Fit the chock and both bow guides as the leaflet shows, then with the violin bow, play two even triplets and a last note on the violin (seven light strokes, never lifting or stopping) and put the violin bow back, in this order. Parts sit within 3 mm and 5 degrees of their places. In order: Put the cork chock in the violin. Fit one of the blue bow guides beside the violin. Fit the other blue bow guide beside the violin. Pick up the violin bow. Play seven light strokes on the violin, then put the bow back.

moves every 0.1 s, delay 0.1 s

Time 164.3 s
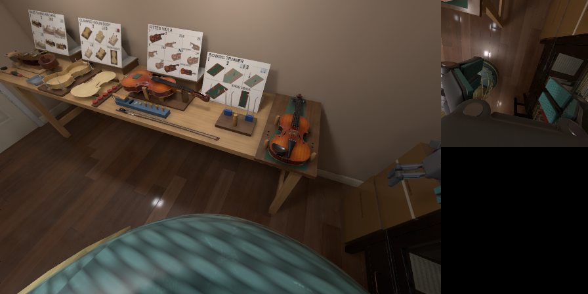C551 R647625313501600500590499456112e594467274 E526551

hold
B501500505
B502500517
B504500534
R498500503 B507500548
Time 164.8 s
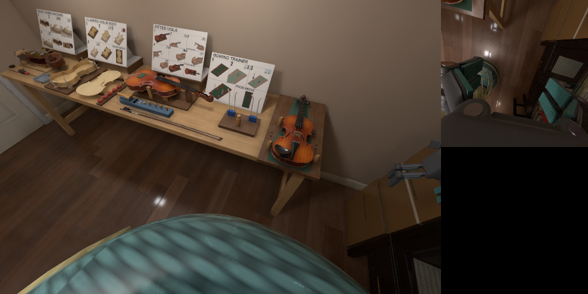C551 R647625313501600501590500456112e595467272 E526551

B508500559
B509501565
R499499500 B509501567
B508501563
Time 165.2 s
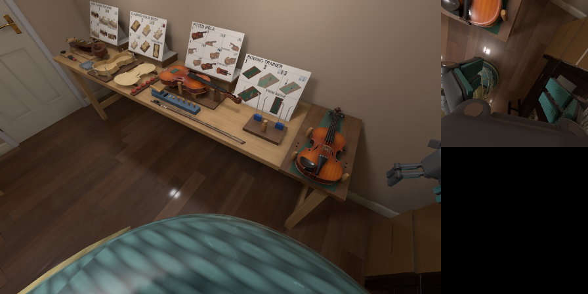C551 R646625313501600500590500456112e595467271 E526551

B507500555
B506500542
B504500527
R501500498
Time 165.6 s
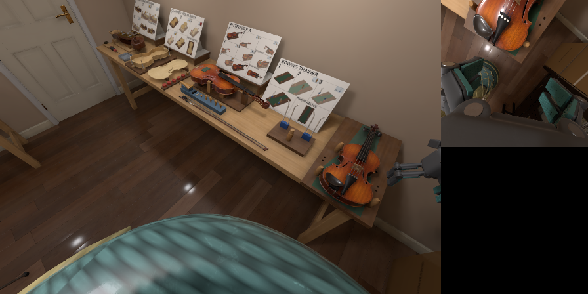C551 R646625313501600500590499456112e594467272 E526551

R501500497
hold
hold
hold
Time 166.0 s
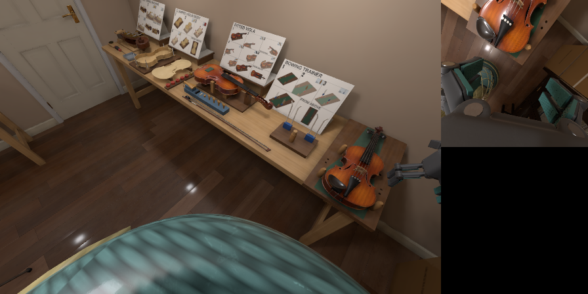C551 R647625313501600500590500456112e594467274 E526551

hold
R500505499e500505500
R500513499e500514500
R500521500e501520500
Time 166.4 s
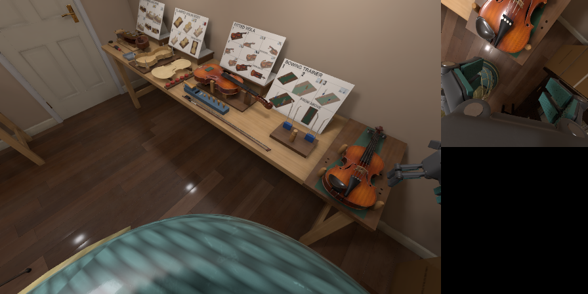C551 R647626313501600500590499456112e595466274 E526551

R500525501e502523502
R499525501e502523502
R499522500e501522501
R499519500e499520500
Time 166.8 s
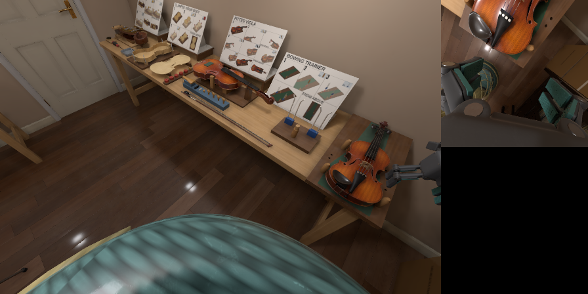C551 R647627313501600500590500456112e595466274 E526551

R499517501e498519499
R500512501e496516497
R500505500e497508497
hold
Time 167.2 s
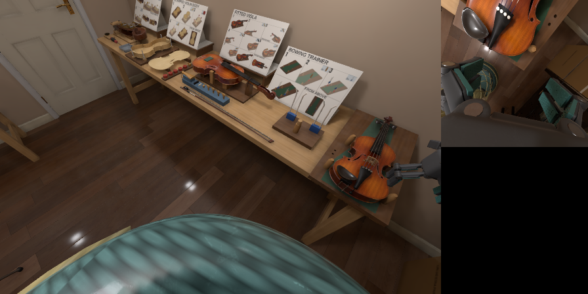C551 R647625313501600500590500456112e594466274 E526551

hold
hold
hold
E497499
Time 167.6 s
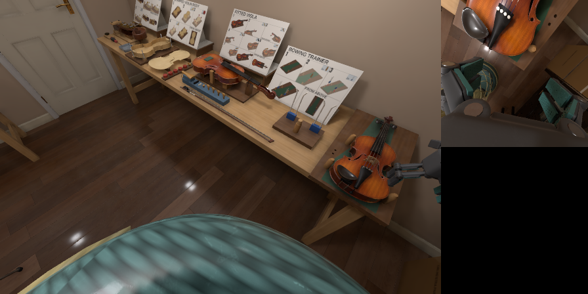C551 R647625313501600500590500456112e594467274 E526551

E479494
E449486
E418478
E401474
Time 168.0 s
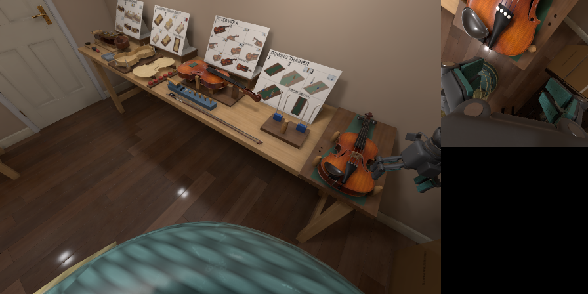C549 R636626330501600500594500467112e588467285 E519549

E405475
E429481
hold
hold
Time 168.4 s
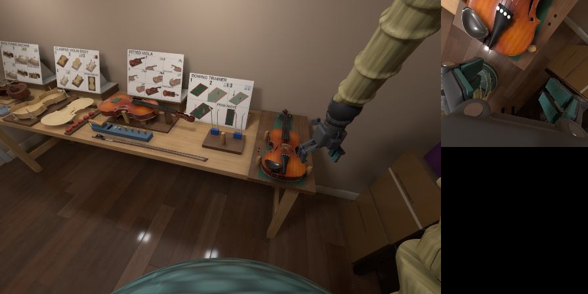C543 R590628372500600501600500504112e563469313 E497544

hold
hold
hold
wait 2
R491501505500501500500
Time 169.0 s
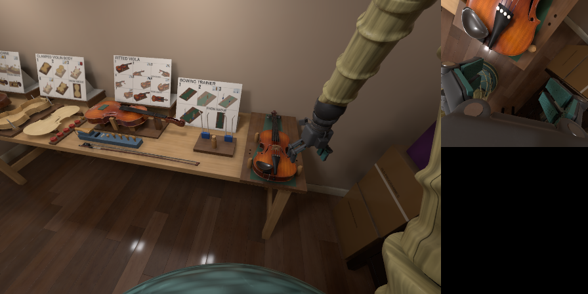C543 R585628375500600501600500508112e560469315 E495543

R481501511500502500500
R470502517500503500500
R462502520500503500500
R458503523500504500500
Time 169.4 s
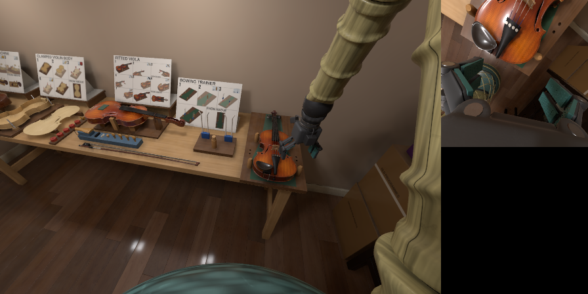C543 R575629381500600500600500504112e554471317 E495543

R456503525500504500500
R455503526500504500500
R454503526500504500500
R454503525500504501500
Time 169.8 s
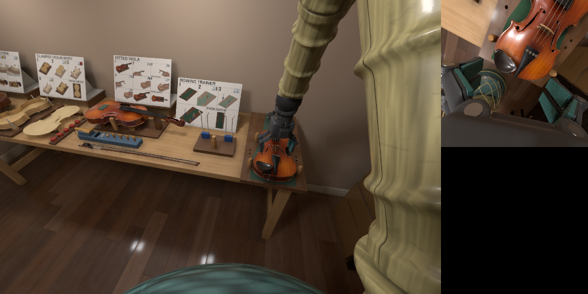C543 R556630392501600500600499498112e538476322 E495543

R455504525500504501500e467515508
R456503526501504501500
R454503525501504500500
R455503525500504500500e481515508
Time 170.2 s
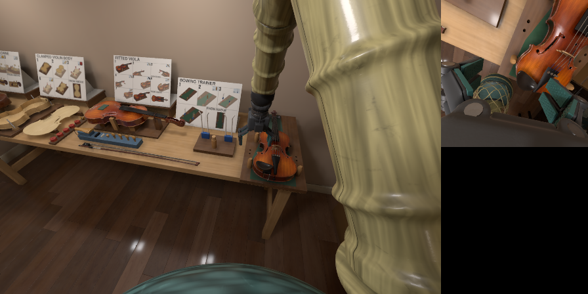C543 R535631404501600500600499492112e523482326 E495543

R455504525500505501500e494513511
R456503526500505501500e497513512
R456503526500504501500e499514514
R455503526501504501500e502515515
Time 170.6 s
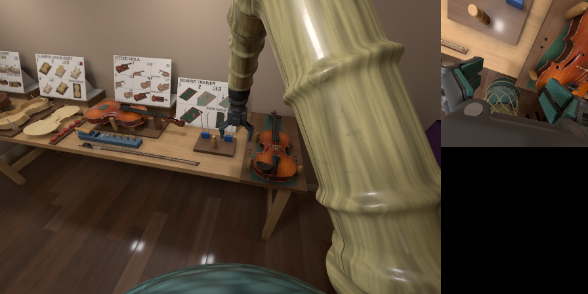C543 R515633415501600499599499485112e515489330 E495543

R456503525501504500500e501517515
R461503522500503500500e499517514
R467502519501503501500e500515512
R476502514501503501500e504511510
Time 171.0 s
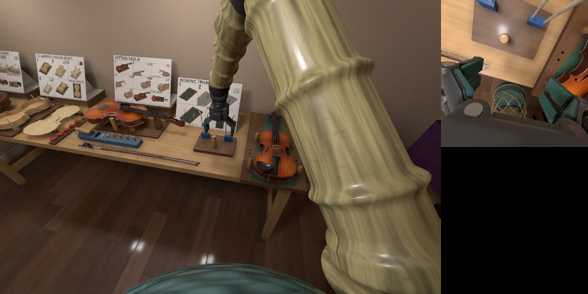C543 R497634426501600499598499479112e515497336 E495543

R483501510e501509507
R491500505
hold
hold
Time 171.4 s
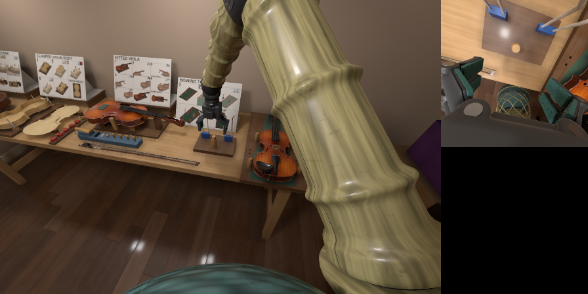C543 R491635430500600500597500477112e515501340 E495543

hold
hold
hold
R500506506500500500460
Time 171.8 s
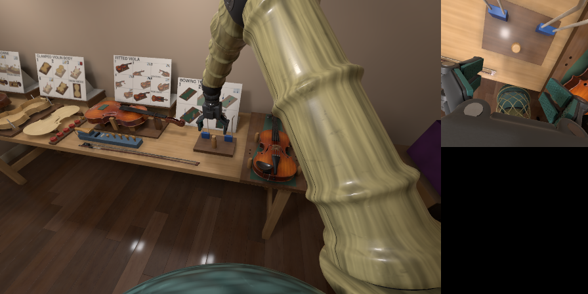C543 R491635430500600500597500477112e515501340 E495543

R501512512500500500460
R501519517500500500460
R501521520500499500460
R501523518500499500477
